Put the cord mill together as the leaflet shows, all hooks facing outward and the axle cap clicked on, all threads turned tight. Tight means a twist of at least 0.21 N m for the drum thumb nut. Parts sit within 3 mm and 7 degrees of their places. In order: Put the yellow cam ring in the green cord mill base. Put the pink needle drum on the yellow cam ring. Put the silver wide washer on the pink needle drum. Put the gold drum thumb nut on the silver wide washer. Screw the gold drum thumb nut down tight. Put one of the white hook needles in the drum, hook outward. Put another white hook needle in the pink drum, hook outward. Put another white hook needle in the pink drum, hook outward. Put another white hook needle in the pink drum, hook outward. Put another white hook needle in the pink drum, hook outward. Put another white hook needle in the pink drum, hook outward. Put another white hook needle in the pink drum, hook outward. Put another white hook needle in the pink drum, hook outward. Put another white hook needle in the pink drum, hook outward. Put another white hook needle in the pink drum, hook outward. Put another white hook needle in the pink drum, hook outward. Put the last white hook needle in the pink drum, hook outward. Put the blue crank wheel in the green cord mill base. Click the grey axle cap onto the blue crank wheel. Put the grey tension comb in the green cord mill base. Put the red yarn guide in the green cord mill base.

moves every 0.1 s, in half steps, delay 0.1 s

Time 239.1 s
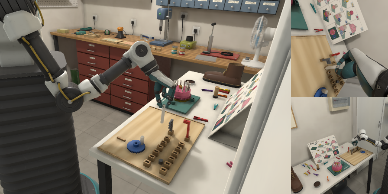C526 R524594429501596473600501506001t515535624i517558625m506545562r490542556l478542551e434586426

R535486616502458498500
R534488614502458500500
R534488612500458500500
R536488611500460498500
R534488614502460498500
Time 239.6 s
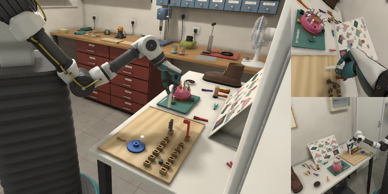C526 R534592457510596475591501541001t515535624i517558625m506545562r490542556l478542551e440578444

R534486614502458500500
R534486614500458500500
R536486613500458500500
R534488614502458500500
R533490606502460500500
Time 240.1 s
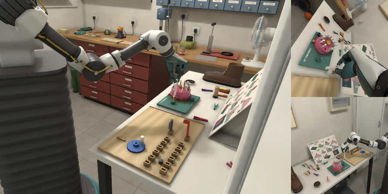C526 R544589486518596480571502570001t515535624i517558625m506545562r490542556l478542551e450564456

R529498594502466498500
R520508569502474498500
R509520537
R502520510502496500500
R498512500
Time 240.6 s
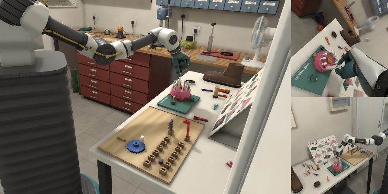C526 R550592504522596485554501584001t515535624i517558625m506545562r490542556l478542551e456554460

hold
hold
Rt503517494r499501499
hold
hold
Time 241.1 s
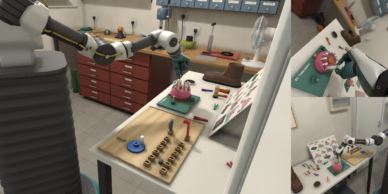C526 R550593504522596485554500584001t515535624i517558625m506545562r490543556l478542551e456554460

R496496499
hold
R494496499
hold
R496496501
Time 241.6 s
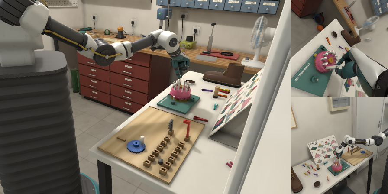C526 R550593503522596485554500584001t515535624i517558625m506545562r490543556l478542551e456555459

hold
hold
R498498502500504500500
R498502502502510500500
R499508504
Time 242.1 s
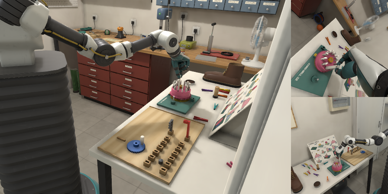C526 R550593504522597485556500583001t515535624i517558625m506545562r490543556l478542551e456555460

R498512502
R498508500
R498504500
R496502501
hold
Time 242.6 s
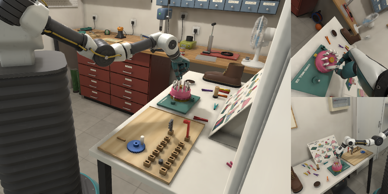C526 R551596504521597485558500582001t515535624i517558625m506545562r490543556l478542551e455555460

hold
R496506501
R496518501500500498500
R496534501
R496540501
R496538501500500498500
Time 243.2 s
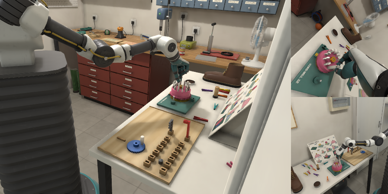C526 R550601504522596485558499582001t515535624i517558625m506545562r490543556l478542551e455556459

R496528499t502513496i501488496
R498514500t501504499i501496499
R498504500t500499500i500501500
Rt500497500i500503500
Rt500495500i500505500
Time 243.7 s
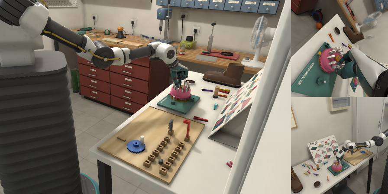C526 R550606504523596485558499582004t516534624i516560626m506545562r490543556l478542551e454557459

Rt500493500i499507500m500499505r500498504l500498504
Ri499505500m500499504r500499504l500499503
Rt500497500m500499508r500498507l501498506
R496490501m500500505l501499503
R496478501r500500504l500500502
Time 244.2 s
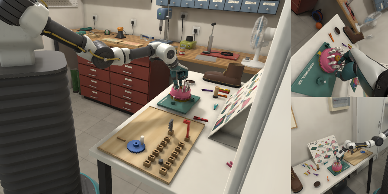C526 R550606504523596485558499582013t515527624i515567626m506544569r490541561l478540555e454557459

R493460495500496500500t500494500i500505500m500500502r500500502l500500502
R487442482500492500500m500500502r500500502
R474446454501484504500m500500502r500500502
R458470422499474506500m500500502r500500502l501500502
R446490400497464509500
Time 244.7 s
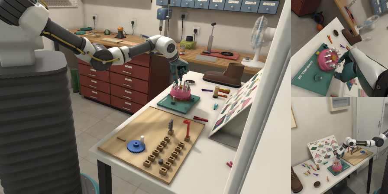C526 R547597498523597487551499586021t515522624i515572626m506544572r490541565l478539558e452564454

R440498393497460509500m500500502
R440498391498460511500
R440498393498460511500
R443498394498460511500
R443498394498460511500
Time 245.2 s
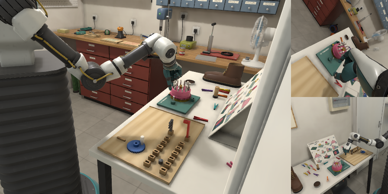C526 R533596472520598493520503598022t515521624i515572626m506544574r490541566l479539559e450576431

R440498391498460511500
R440496391500462510500
R440498391500460510500
R442498392498460511500
R442498392498460511500
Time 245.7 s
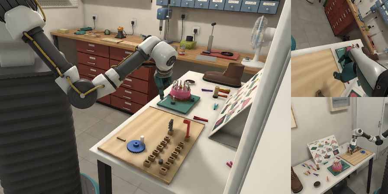C526 R519596445515599497486505599022t515521624i515572626m506544575r490541566l479539559e448576398

R440496393498462511500
R440496393500462510500
R442498392500460512500
R442498392500460510500
R442498392498462511500
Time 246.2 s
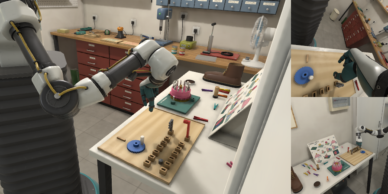C526 R504596419508600500453504588022t515521624i515572626m506544575r490541566l479539559e443562367

R445496398498464511500
R451496407500466510500
R461496428499472506500
R472496448499482504500
R485496472499490504500
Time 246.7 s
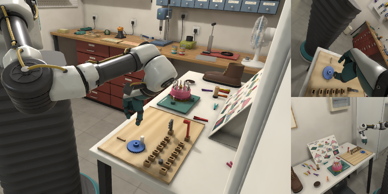C526 R492596396502600500430501572022t515521624i515572626m506544575r490541566l479539560e439543350

hold
R498498500
hold
hold
hold
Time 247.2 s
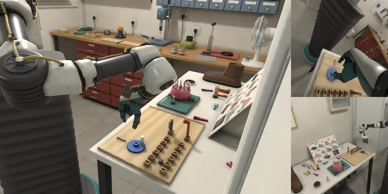C526 R491596394500600500428500570022t515521624i515572626m506544575r490541566l479539560e439542349

hold
hold
R498498502
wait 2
B500499505
B499497518
B497494534
B497493541
B498495533
